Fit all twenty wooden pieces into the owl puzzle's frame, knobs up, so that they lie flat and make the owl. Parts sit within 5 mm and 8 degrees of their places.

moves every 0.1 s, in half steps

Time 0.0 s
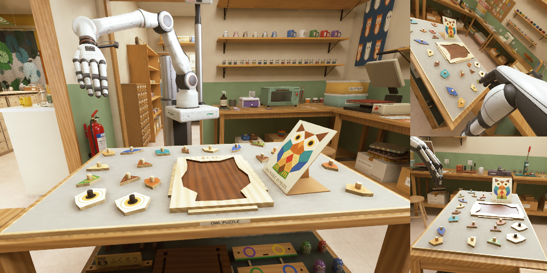C516 R395506453501600500549500413136t521485675i530648677m506649678r482650673l460647646e441417553

R501498502
B504501500
B515503500
B529507500
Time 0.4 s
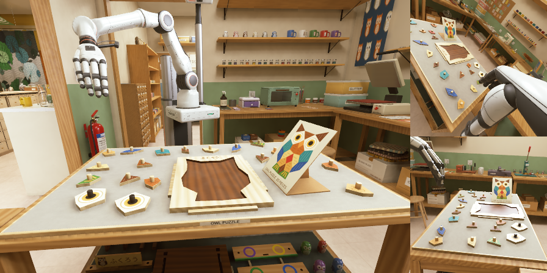C516 R397506451501600499549499413136t521484675i530648677m506649678r482650673l460647646e442417551

B543510499
B552512499
B557512499
B556512499
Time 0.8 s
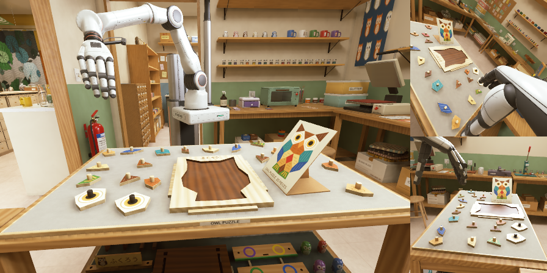C516 R412506433501600500549500413136t521484675i530648677m506649678r482650673l460647646e457417535

B553512499
B545511500
B533508500
B520504500
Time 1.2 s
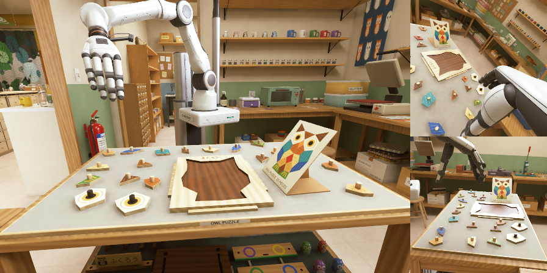C516 R424506420500600500548500413136t521484675i530648677m506649678r482650673l460647646e470417520

hold
hold
hold
hold
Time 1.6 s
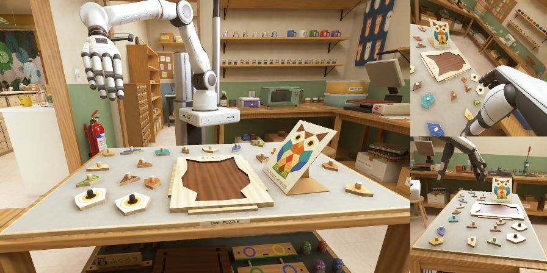C516 R424506419501600500548500412136t521484675i530648677m506649678r482650673l460647646e471417519

hold
hold
hold
hold
Ri499500500m500495500
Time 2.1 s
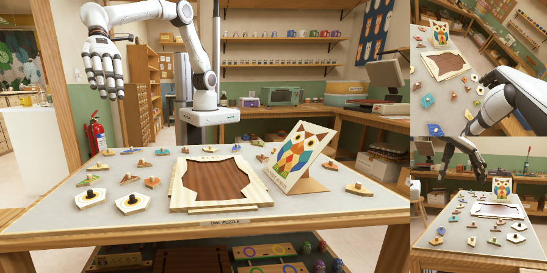C516 R425506419501600500548500412136t521484675i530648677m506649678r482650673l460647646e471417518

Ri496500500m500466495r500478502l501493503
Ri494500500m501428470r501439488l503462509
Ri493500499m502428443r503413448l509419487
Rm503457441r503436426l509419447
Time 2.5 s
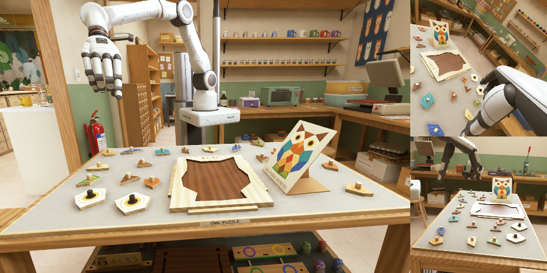C516 R425506419501600500548500412102t521484675i523646677m507569632r484566638l467579645e471417518

Rm502485465r502475440l505455435
Rm501496488r501498473l502492456
Rm500498493
Rt500501500i499500500r500500497l501501495
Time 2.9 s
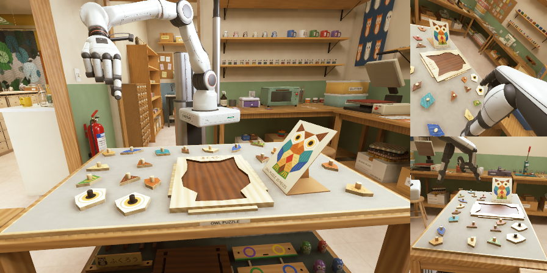C516 R425506419501600500548500412097t521484675i521643678m509562608r486557595l470555587e471417518

R500506493500506500500t500507501i500494500
R497514483500516500500t500512501i500490500
R493524474500526500500t500515501i500489500
R491530466498534501500t500513500i500490499
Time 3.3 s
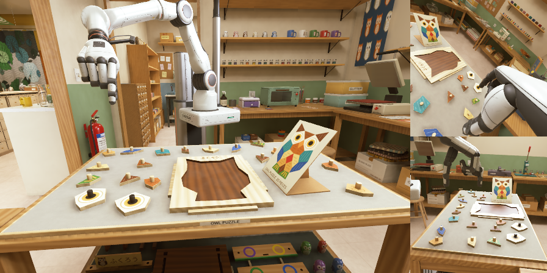C516 R424509416501600501539500408079t522497677i521633678m508562606r486557594l470555585e471417517

R489536462498536501500t500513500i500489500
R490536461498536501500t499513500i500489500
R490536461498538504500t500512500i500487500
R490534461498538504500t500511500i500488500
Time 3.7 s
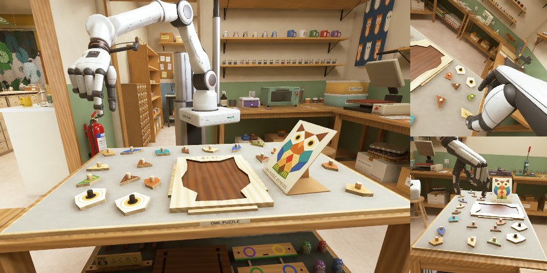C516 R421518407502600501512501401055t521513677i521618678m508562606r486557594l470555585e472418514

R490534461498538504500t500510500i500488500
R490536461498538504500t500510500i500488500
R490536461498536504500t500509500i500489500
R490534461498536504500t500509500i500495500
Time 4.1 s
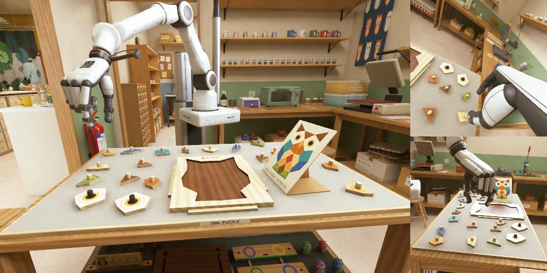C516 R418526399501600501484501401035t521526677i522603678m508562606r486557594l470555585e472421509

R489534460498538501500t500500499i500498500
R490534461498538501500t501509499i501488498m500500497r500501498l500501497
R490534461498536504500t500502500i500498500m500500499r500501500l500500499
R492534465498534504500t500503501m500500501r500500501
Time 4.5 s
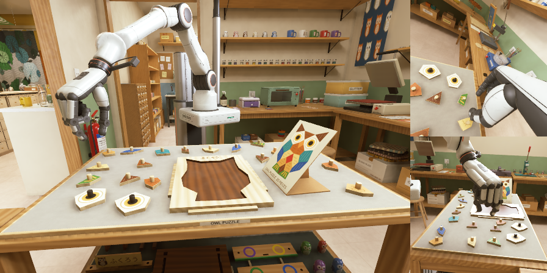C516 R416535389501600501455501411024t522533676i522596678m509562604r486557593l469555584e472425502

R492534468498534504500t500502500i500499500m500500501r500500501
R493536469499534503500t501511498i501488497m500500496r500501497l501501497
R494538471499532503500t500501500i499501500m500500501r500500501l501500500
R492542476499534503500m500500502r500500501
